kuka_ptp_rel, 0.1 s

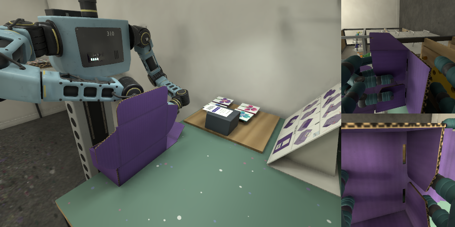R joints 80 38 -100 109 83 -60 -20, 411 -40 37, 0 31 -95, -2 95 31, 84, tips 19 -66 131, 19 34 132, -19 36 132, -19 -65 131. L joints -8 31 -17 108 101 -66 -84, 352 50 40, 2 -97 -26, -1 26 -97, 83, tips 19 50 131, 19 -50 131, -19 -50 131, -19 49 132. Torso joints 697. Base. Camera 803 -405 416, -55 70 -45, 77 63 3

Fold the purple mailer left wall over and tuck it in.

R: PTP_REL {A1 -0.42, A2 1.02, A3 0.37, A4 0.33, A5 0.63, A6 0.94, A7 -1.33}
R: GRIP(81.2)
L: PTP_REL {A1 0.13, A2 0.37, A3 0.17, A4 1.41, A5 -0.18, A6 0.17, A7 1.53}
L: GRIP(83.7)
